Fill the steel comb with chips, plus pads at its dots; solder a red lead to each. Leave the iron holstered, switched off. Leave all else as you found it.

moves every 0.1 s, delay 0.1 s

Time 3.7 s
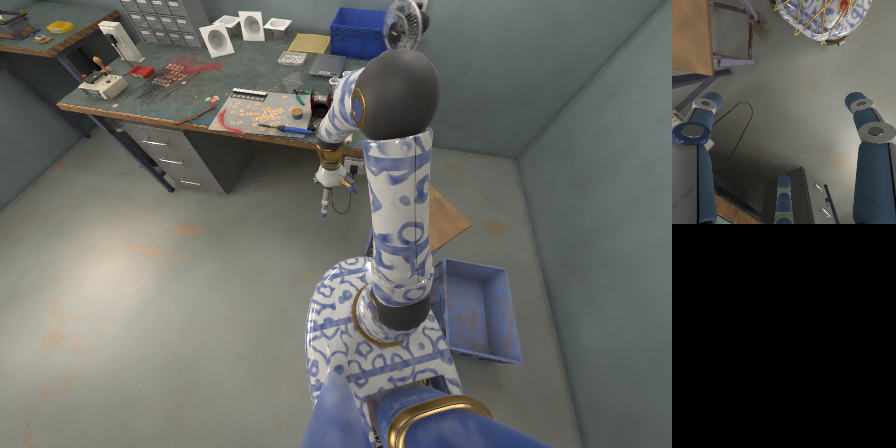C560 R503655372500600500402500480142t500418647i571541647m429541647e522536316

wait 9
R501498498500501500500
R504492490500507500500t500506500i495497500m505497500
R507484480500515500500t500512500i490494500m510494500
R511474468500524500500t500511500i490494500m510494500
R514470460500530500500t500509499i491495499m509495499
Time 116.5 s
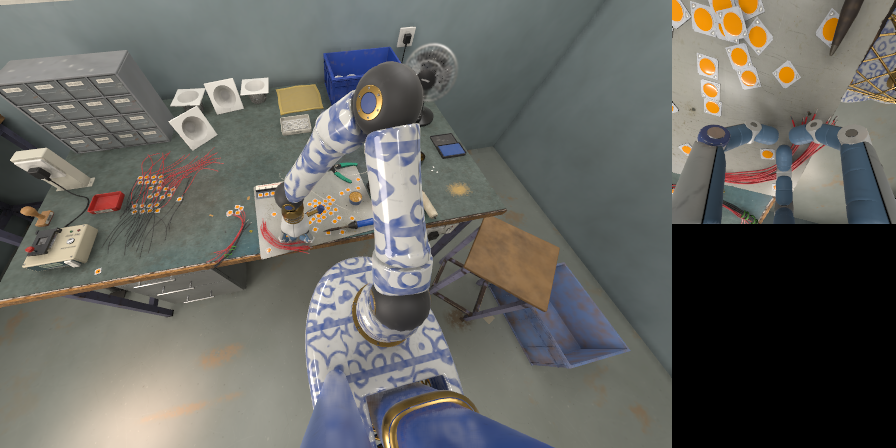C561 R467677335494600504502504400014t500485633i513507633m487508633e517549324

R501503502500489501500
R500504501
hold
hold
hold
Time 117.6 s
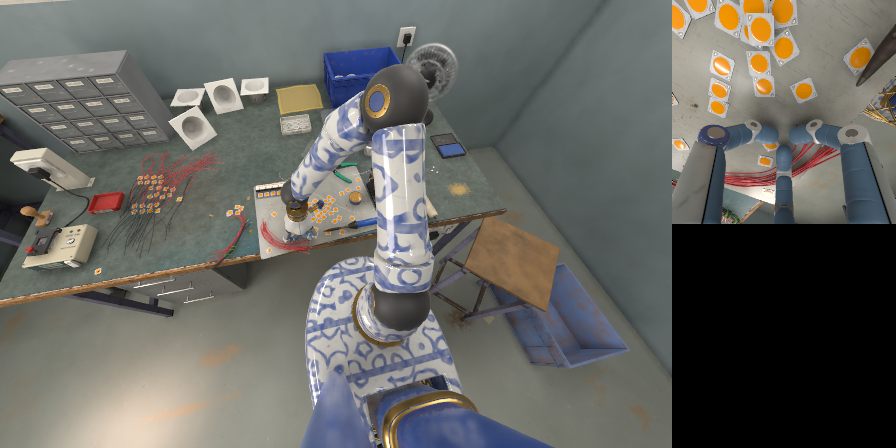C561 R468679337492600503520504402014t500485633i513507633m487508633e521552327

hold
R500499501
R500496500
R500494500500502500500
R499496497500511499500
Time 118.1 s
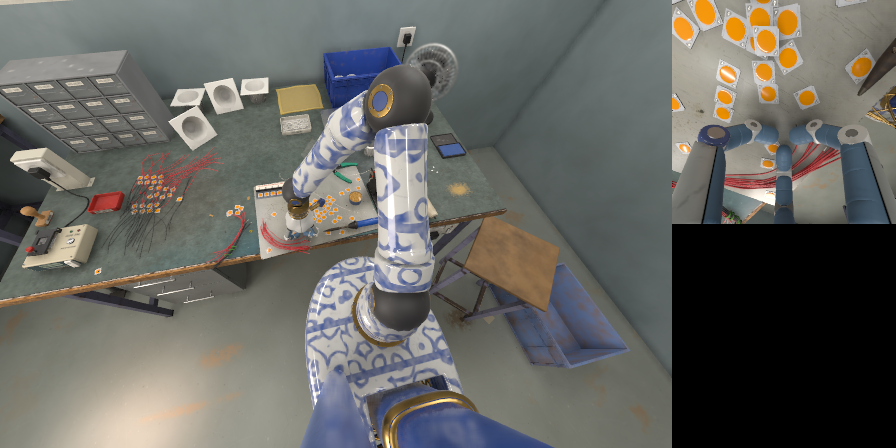C561 R469679339492600503520504402014t500485633i513507633m487508633e522552327

R497499494499521497500
R495500493498526496500
R495500493498527497500
R496500493497528497500
R496500493497526497500
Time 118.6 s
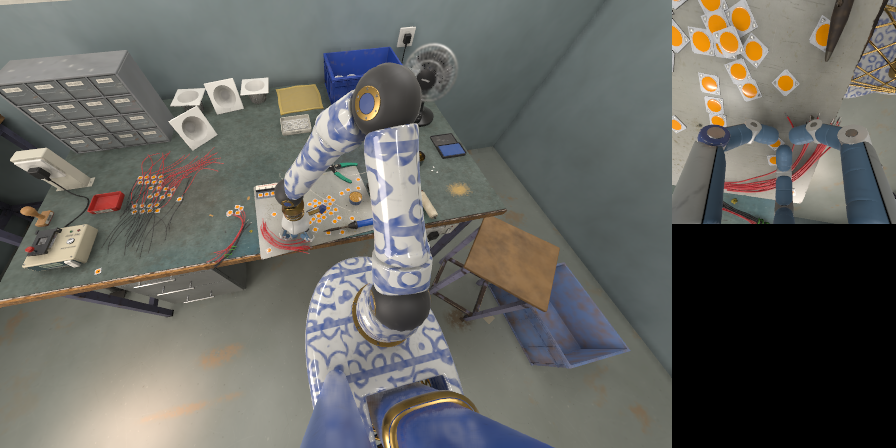C561 R468678336497600503485502401014t500485633i513507633m487508633e516550324

R497500496498516498500
hold
hold
R501500500500500500500
hold
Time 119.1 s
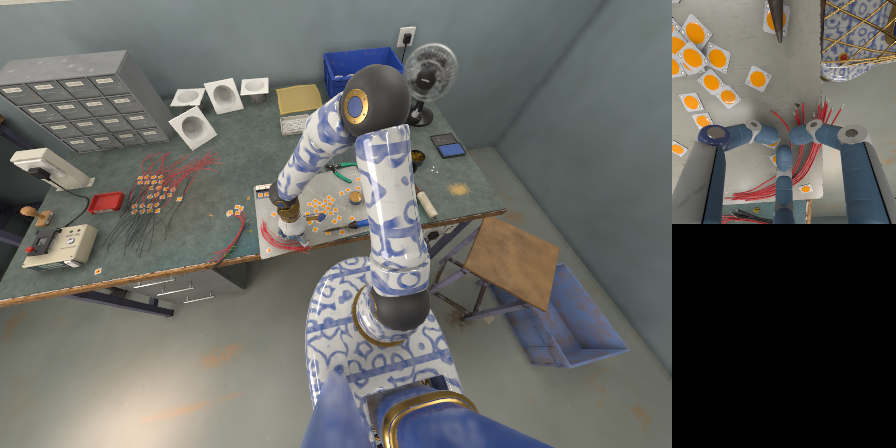C561 R467678334500600500462500408014t500485633i513507633m487508633e513549323

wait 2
R504500501500495500500
R508501503500491500500
R508503503500493500500
R504504501
R501505500
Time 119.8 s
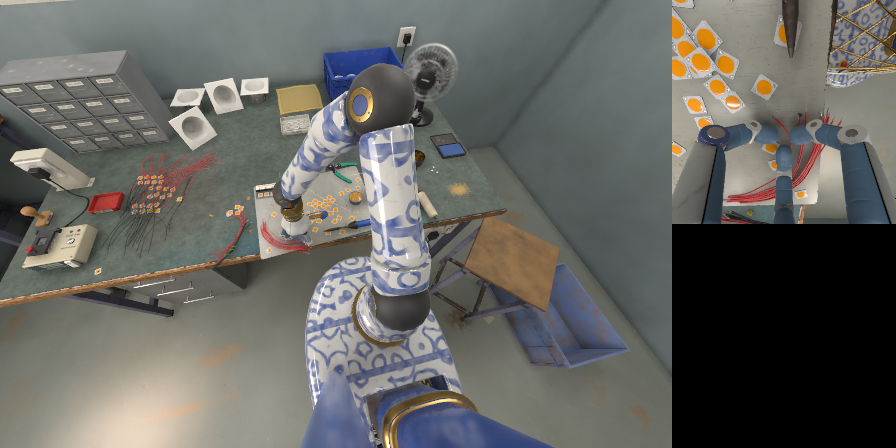C561 R469679335500600500469500405014t500485633i513507633m487508633e515550324

R500505500
hold
hold
Rt500503500i498499501m502499501
Rt500505500i496498501m504498501
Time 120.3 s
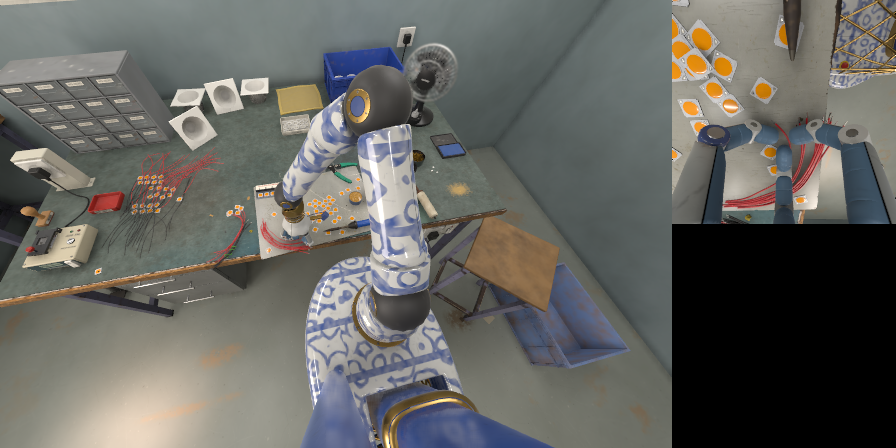C561 R469680335500600500470500405014t500485633i513507632m488507632e514550325

Rt500505500i496498500
R500502501t500505500i496498500m504497500
Rt500505500i496498500m504497500
Rt500505500i496498501m504497500
R500502500t500505500m504497500
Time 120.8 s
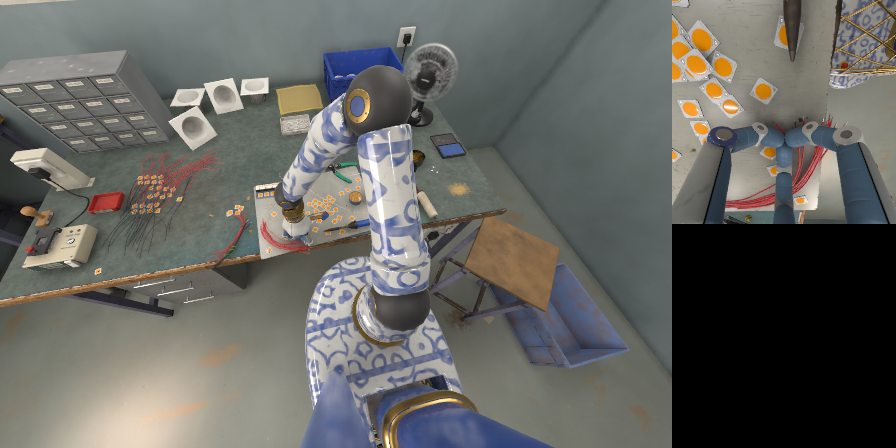C561 R470680335500600500470500405002t500492632i508505632m493504632e514550325

Rt500505500i496497501m505497500
Rt500506499i495497500
Rt500506499m506496499
Rt500503498i497498498m503498497
Rt500506496i494496495m507496495
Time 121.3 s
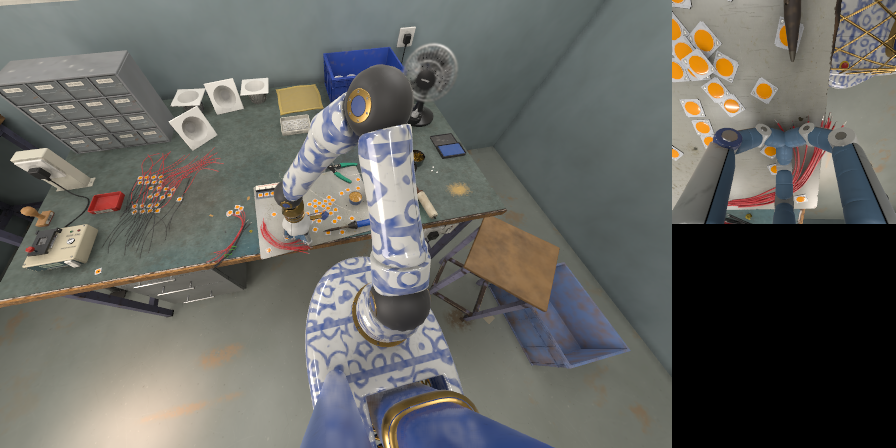C561 R469680335500600500470500405000t500495634i506504634m494504634e514550324

R500504500m507495494
R500500500t500506496
R500495500
R498490502
R497486504
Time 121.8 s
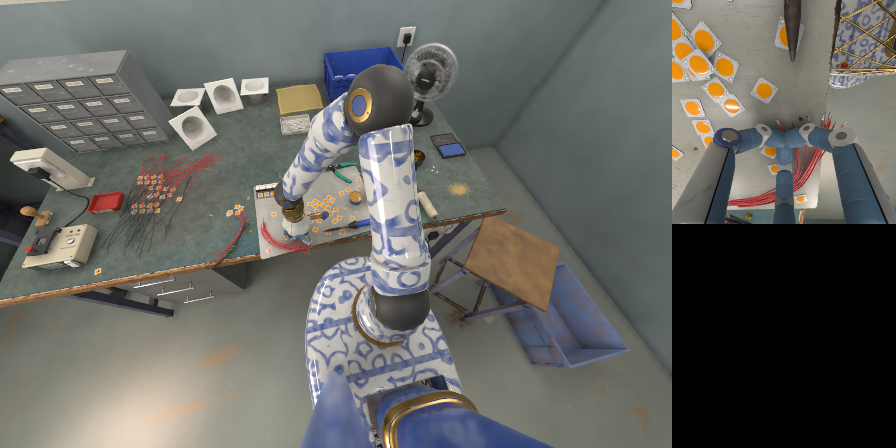C561 R470679335500600500469500405000t500495634i506504633m494504634e515550324

R497490503
hold
hold
hold
R500489501500491500500
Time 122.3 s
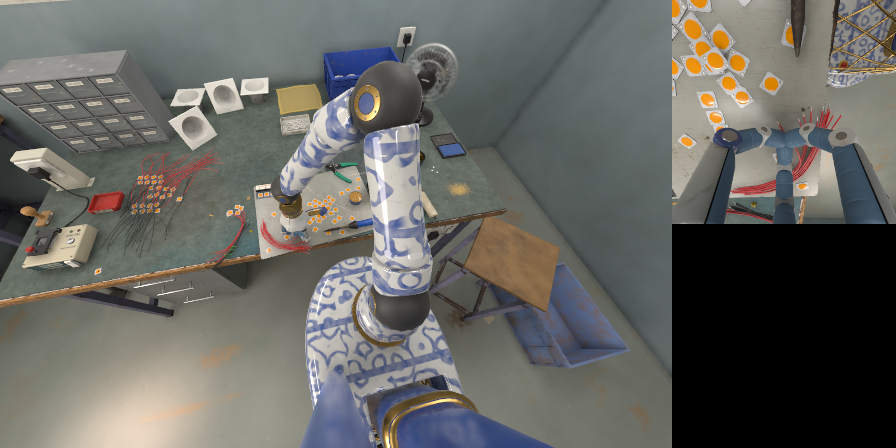C561 R469675336500600500469500405000t500495634i506504633m494504634e517548323

R500477502500482500500
R500464506500472500500
R499458510500465500500
R497459519500463500500
R494466528499465500500
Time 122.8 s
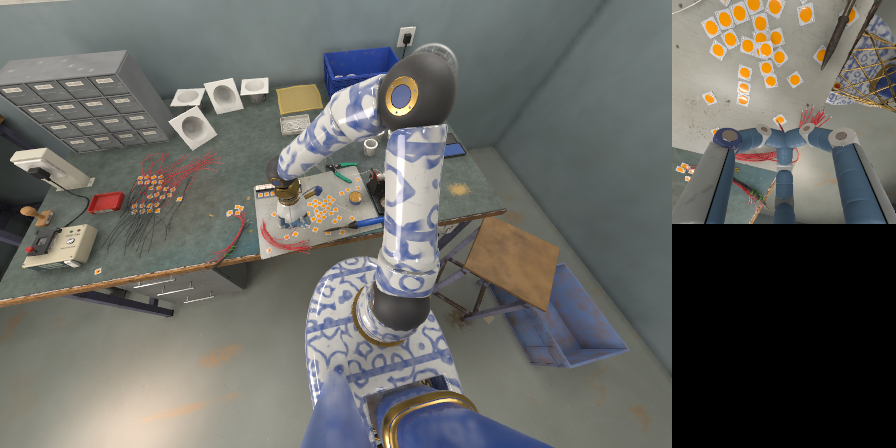C561 R468662339500600501505501400000t500495634i506504633m494504634e525545320

R490474537499472500500
R487481543500480500500
R486485546500486500500
R488491547500489500500
R495506542
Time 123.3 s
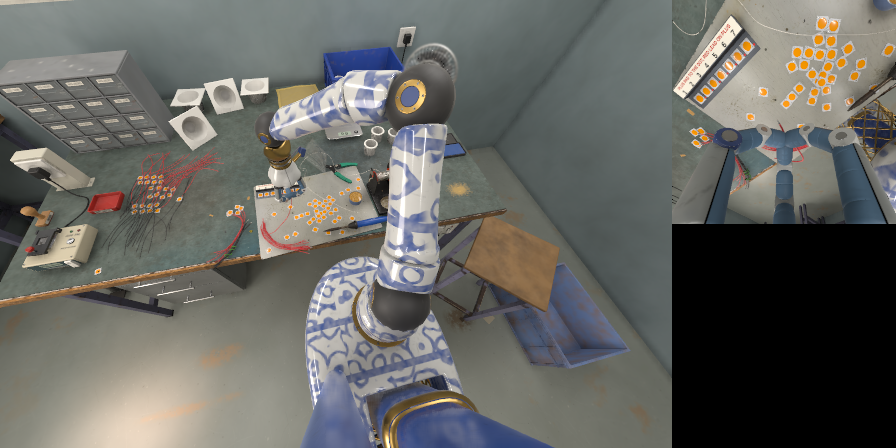C561 R463648360500600499551499414000t500495634i506504633m494504634e530551328

R500523535501497500500
R504536527e498526521
R505543520e499527520
R506547518
R505546517
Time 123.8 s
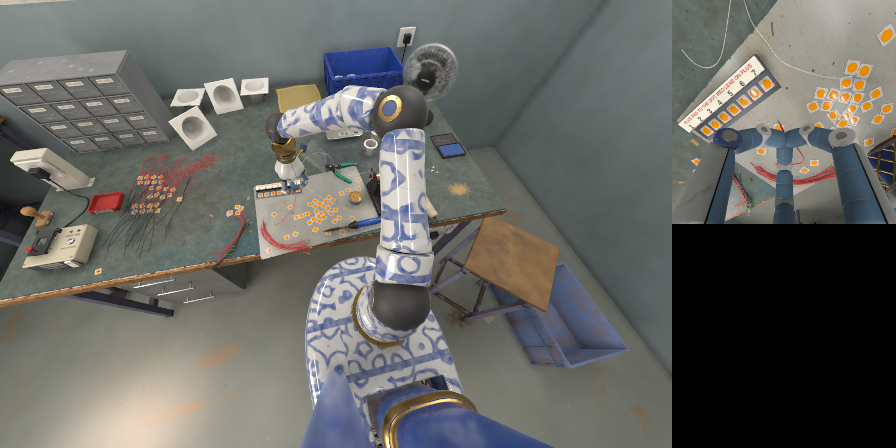C561 R463661374500600499555499416000t500495634i506504633m494504634e528565339

R504538515
R503528511
R502515506
R501506502
hold
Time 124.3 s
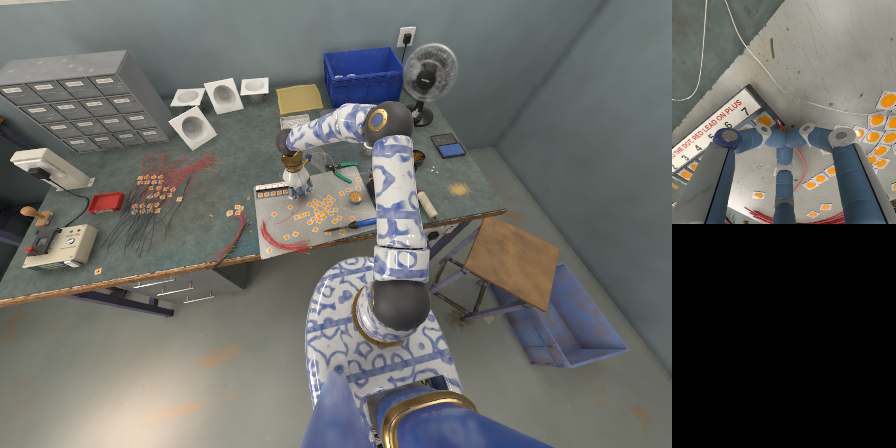C561 R465678381500600499554499416000t500495634i506504633m494504634e526576345

hold
hold
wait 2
R498500498
R496500497
R496502498
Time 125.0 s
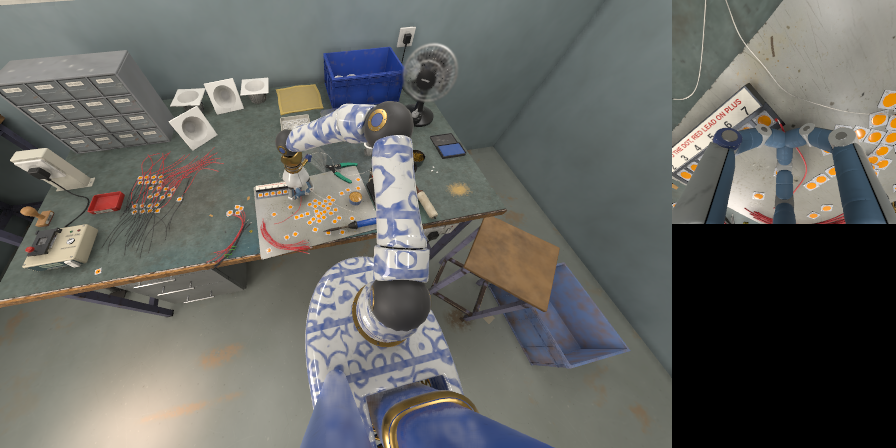C561 R465678380500600500554500416000t500495634i506504633m494504634e526576345

R498503499
R500503500
R501502500
hold
R500500500
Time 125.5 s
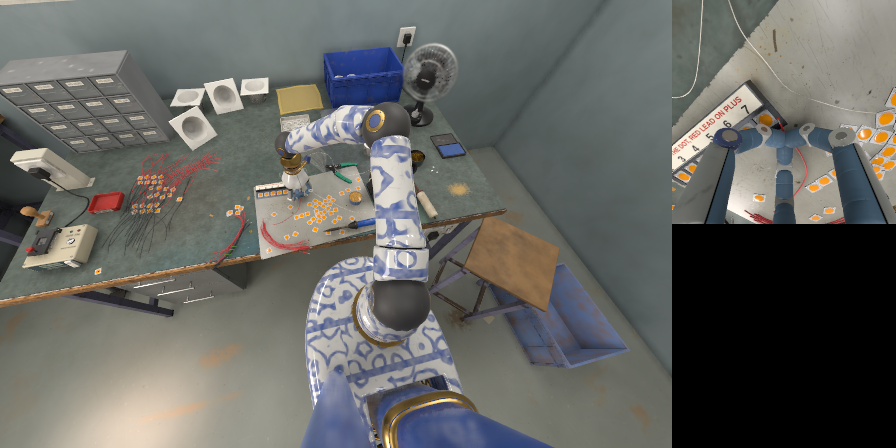C561 R464680380500600500554500416000t500495634i506504633m494504634e525576345

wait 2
Rt500505497i495496496m506496495
Rt500499498i500499498m501499497
Rt500492499i505502499m495502498
Rt500491499i506503499m493503498
Ri505503500
hold
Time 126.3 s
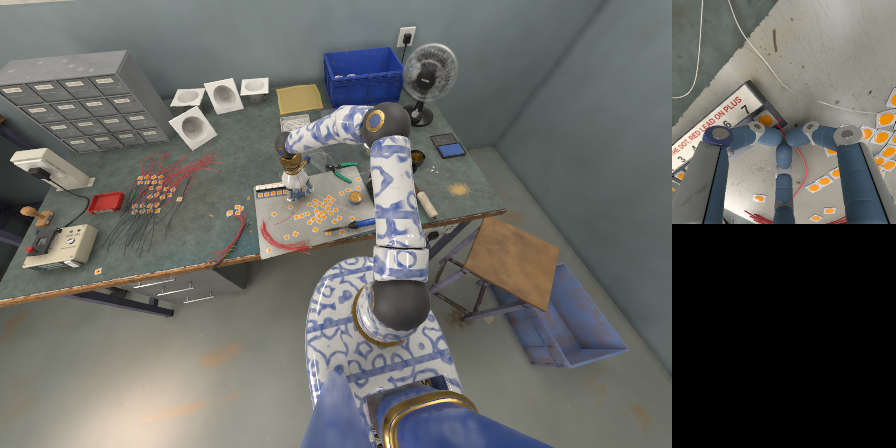C561 R464680380500600500554500416009t500487633i511506632m489506632e525576345

hold
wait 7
R500496500
R500493500500500501500
R498493500500496504500
R495495500500492508500
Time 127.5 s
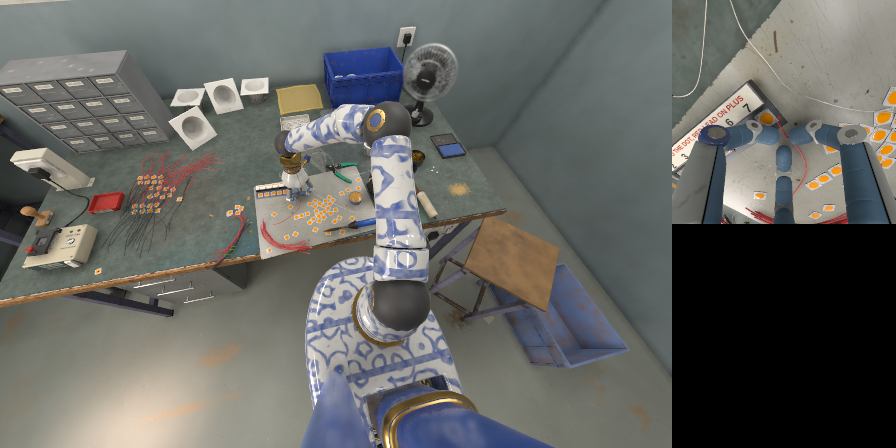C561 R464678380500600500554500416014t500486633i513507633m487508632e525576345

R493498501499490509500
R493501501498490509500
R496503501499493506500
R499503500
R500504500
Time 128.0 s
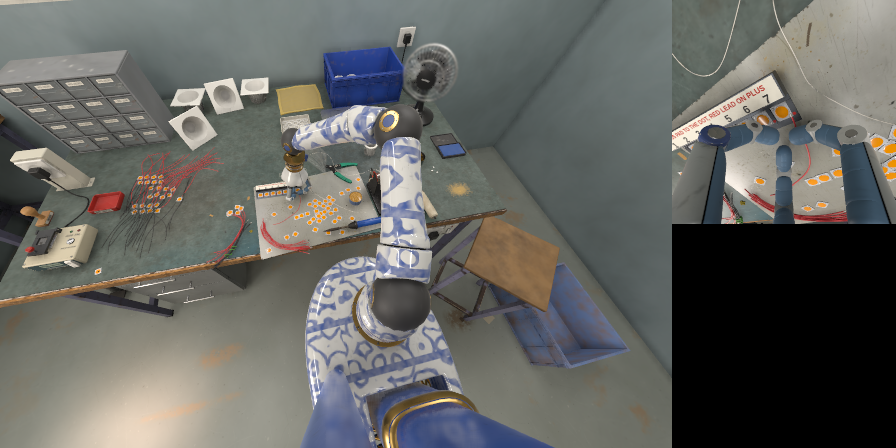C561 R461678380487599497566507425014t500486633i513507633m487508632e531578346

R500504500
R499503499
R499501497
R499500498
R500499499
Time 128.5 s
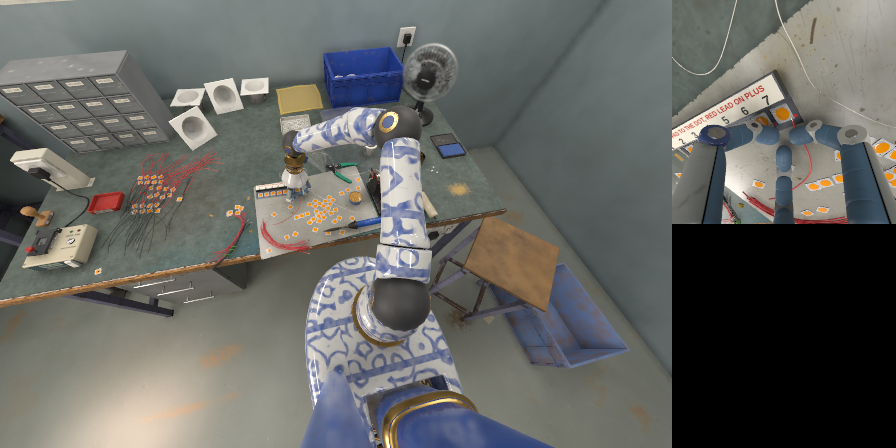C561 R460679380486599497566507425014t500486633i513507633m487508632e531579347

R500497500
R501495500500500499500
R505496499501500493500
R508498499503500487500
R506499499502500489500
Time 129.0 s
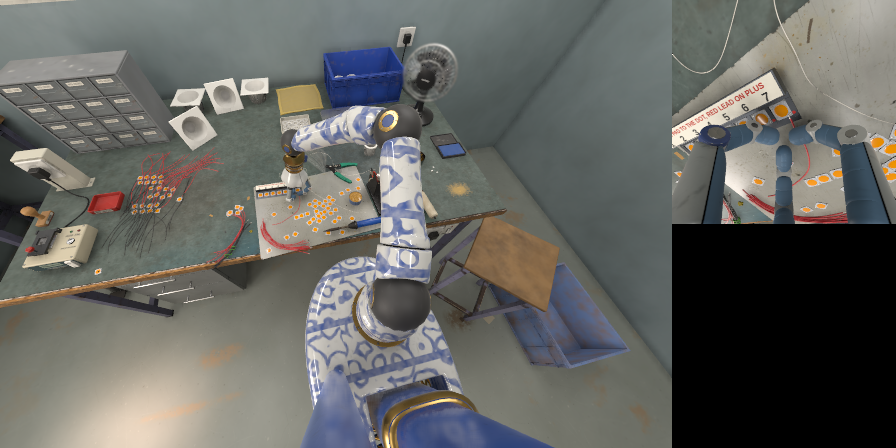C561 R461678380490599498566505425014t500486633i513507633m487508632e530577346

R503499500501500495500
hold
hold
hold
R500496500
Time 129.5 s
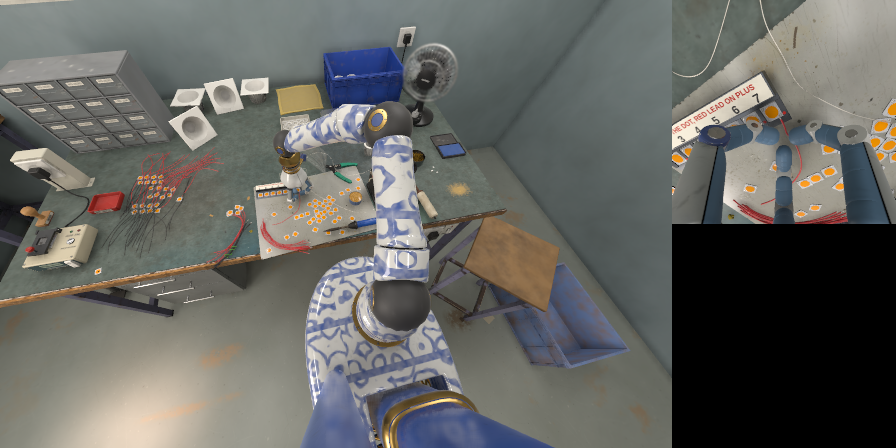C561 R463678380500600500566500425014t500486633i513507633m487508632e525576345

R500491498
R499485488
R499483475500501500500
R498488457500507500500
R498497444500515500500e497473483
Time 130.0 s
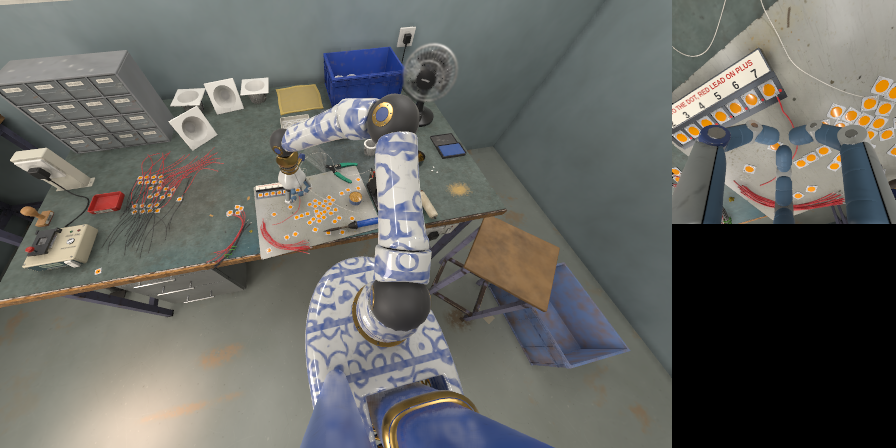C561 R463672373499600501565501424014t500486633i513507633m487508632e526571342

R498502439499526500500
R498503441499536500500
R498503449498541500500
R498504458498542500500
R499507467499543500500
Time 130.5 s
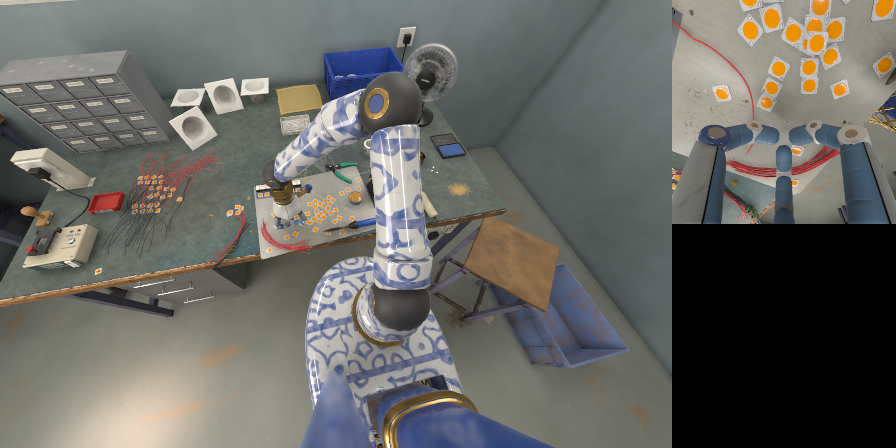C561 R462673346499600501523501403014t500486633i513507633m487507632e521556332

R499509472499542499500
R499508479499535500500
R499506486499526500500
R500504492499515500500
hold
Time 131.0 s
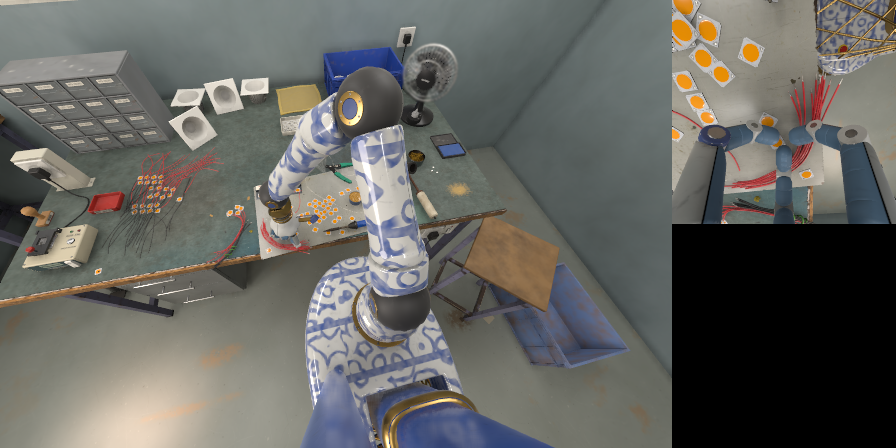C561 R461677333500600500456500410014t500486633i513507633m487507632e511550323

R500500500500501500500
hold
hold
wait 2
R503500500501492501500
R505500500502484502500
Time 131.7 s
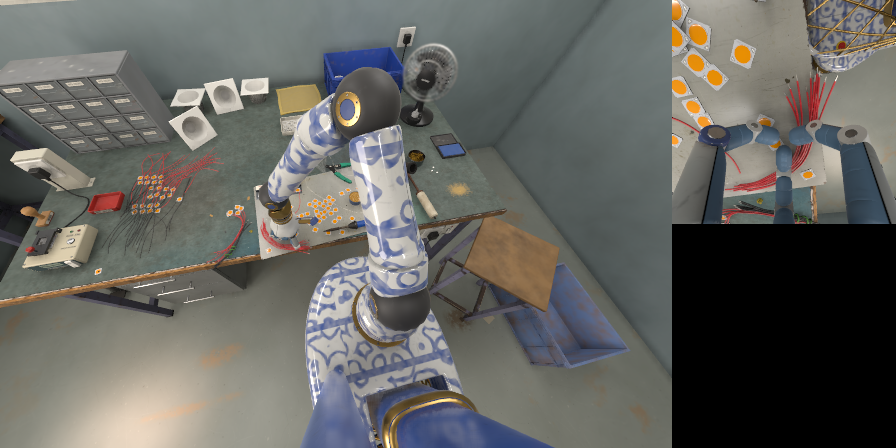C561 R461677332500600500454500411014t500486633i513507633m487507632e510550323

R508500500503476503500
R510500501504470503500
R511501501504467504500
R510501501503467505500
R508502501502472504500
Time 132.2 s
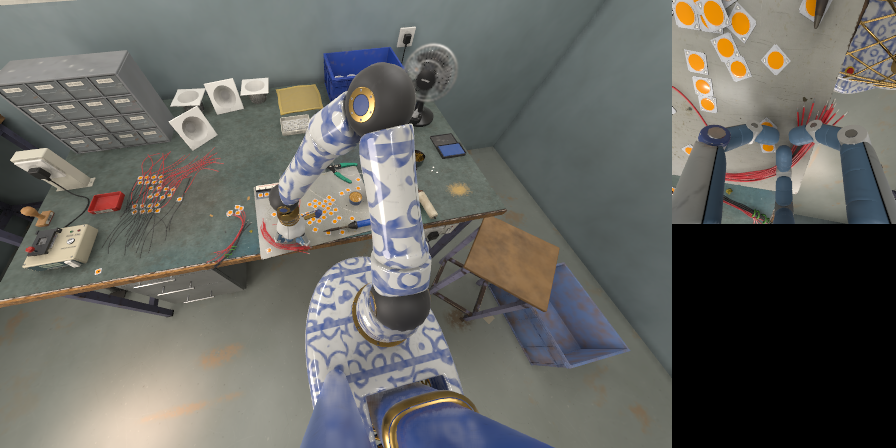C561 R465677333494600504496504400014t500486633i513507633m487507632e515549323

R506503501501479503500
R503504500500489502500
R501504500
hold
R500501500
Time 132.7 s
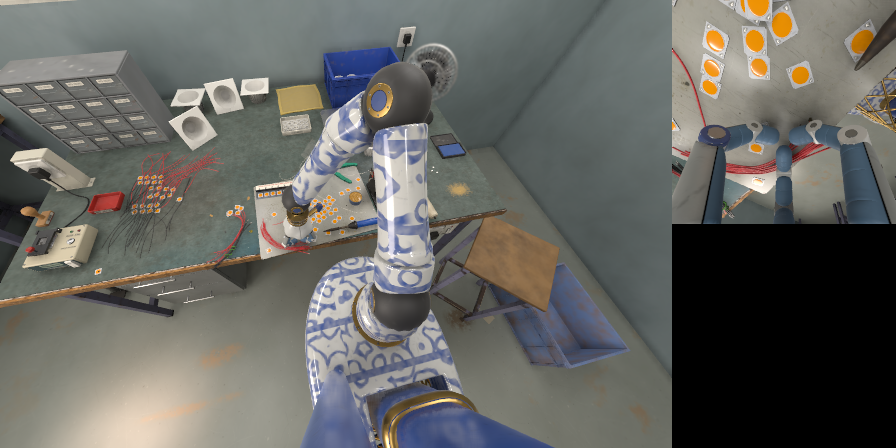C561 R467679333488599503527506404014t500486633i513507633m487507632e521550326

hold
hold
R502500503
R504500506
R505500507
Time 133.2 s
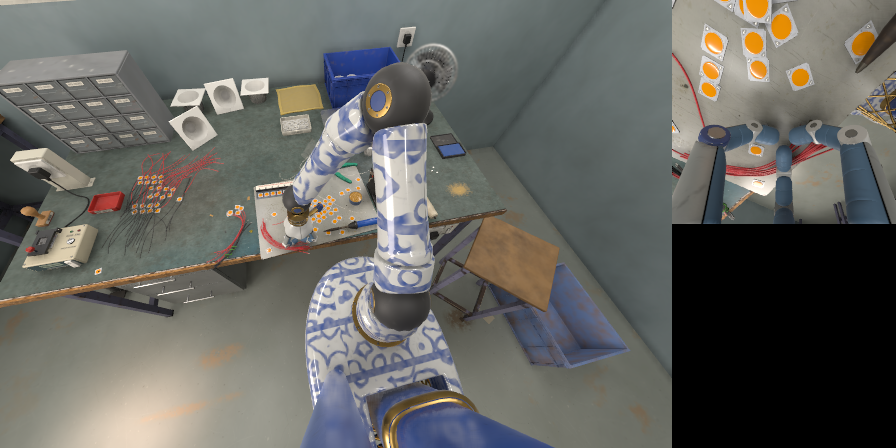C561 R468679334488599503527506404014t500486633i512507633m487507632e521550326

R505499507
R505499507
R505500507
hold
hold
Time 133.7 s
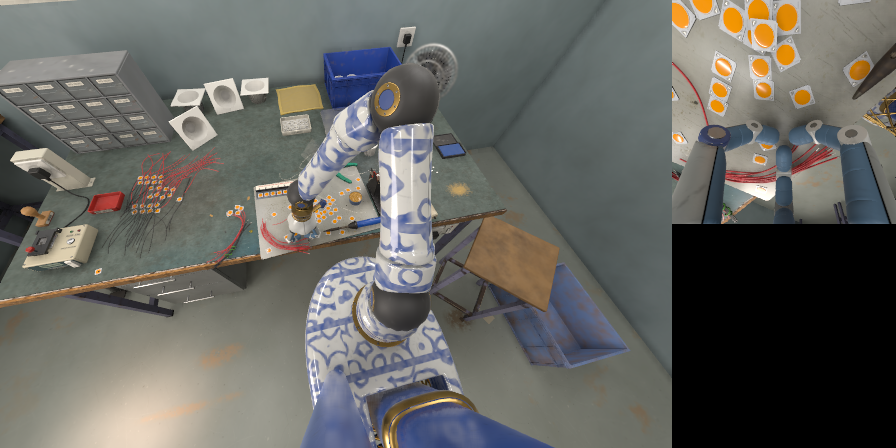C561 R470679337488599503526506404014t500486633i512507633m487507632e524551327

R500497500
R500494500500502499500
R498495498500514498500
R496498495499528496500
R494500494497535495500
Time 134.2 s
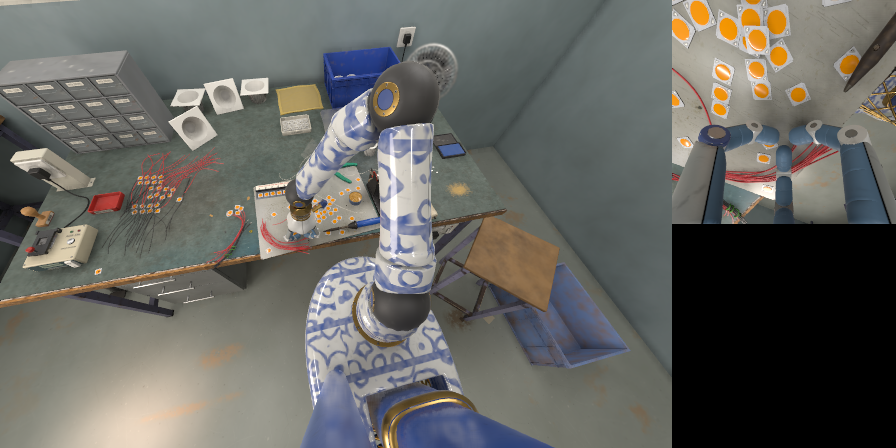C561 R470678337490599504514505401014t500486633i512507633m487507632e523550326

R494500494496537495500
R495500495496537496500
R495500495496534496500
R497500497497521497500
R499500498499508499500
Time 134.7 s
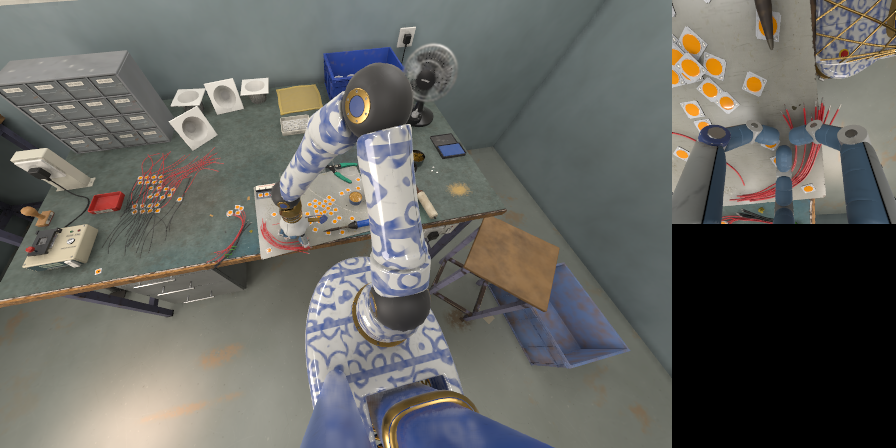C561 R467678334500600500453500412014t500486633i512507633m487507632e514549322

hold
hold
hold
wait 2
R503498502502505501500
R507497504504511502500
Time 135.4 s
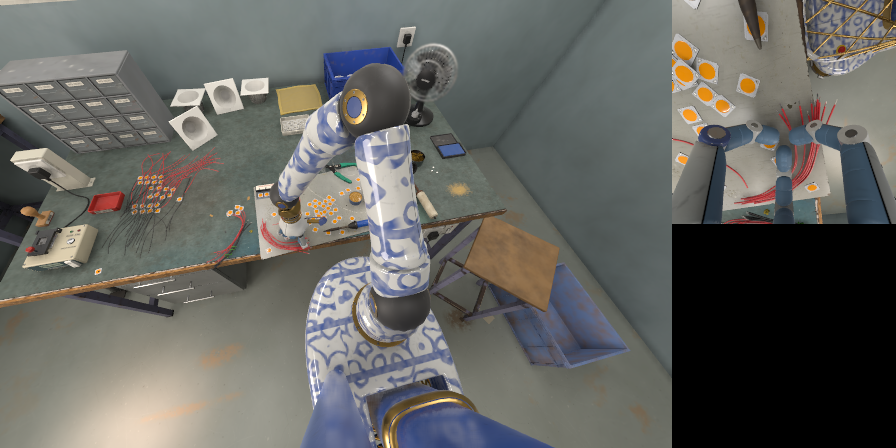C561 R467678334500600500451500413014t500486633i512507633m487507632e513549322

R511498506507516503500
R514500508508519503500
R513501507508518503500
R510503505506514502500
R505504502504508501500e490499493
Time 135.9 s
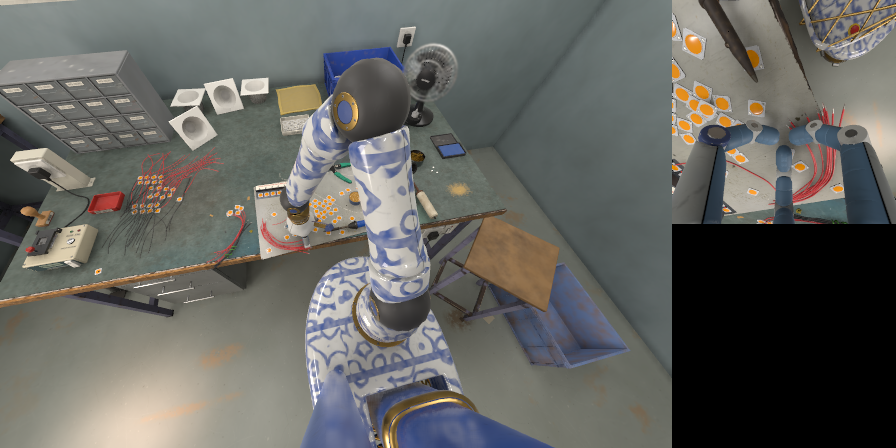C561 R473678337497599512429506430014t500486633i512507633m487507632e509543314

R501504501e495502499
Re497502501
R500501500
hold
hold
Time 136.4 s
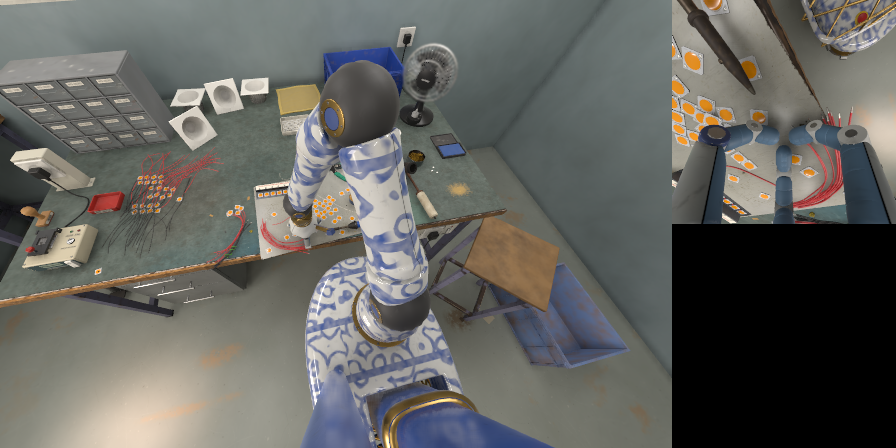C561 R474679338497599516424508435014t500486633i512507633m487507632e506543312

R502500497
R503500495
R504500494
R504500495
R503499497
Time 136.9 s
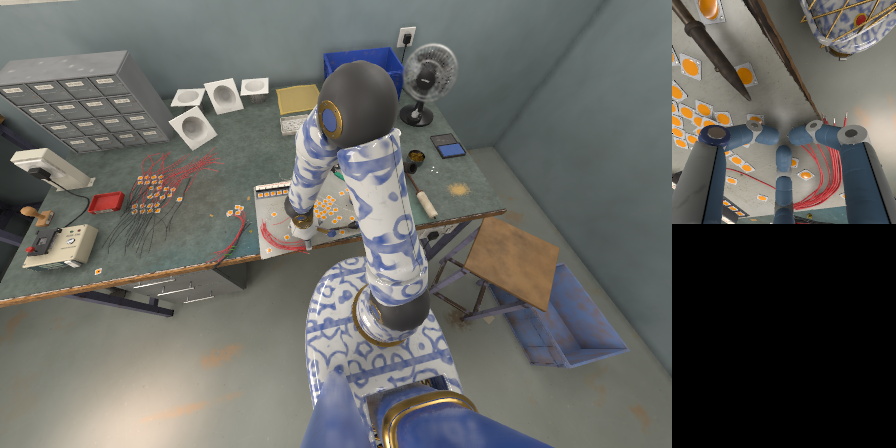C561 R475679336497599516424508435014t500486633i512507632m487507632e506543311

Ri501500500
R500497499
R498495499499499499500
R491496497496491499500
R482499495492483498500
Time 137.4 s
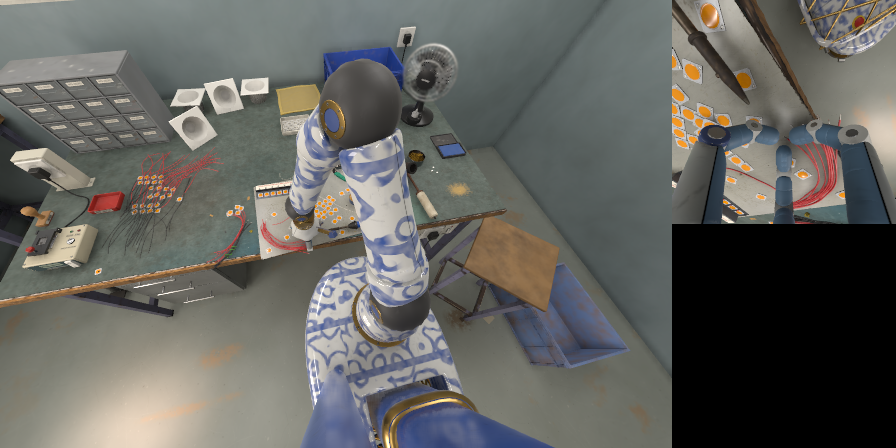C561 R475678335497599515425508435014t500485633i513507632m487507632e507542310

R476500493490479497500
R476500492490480496500
R485500495493487498500
hold
R500500500500499500500
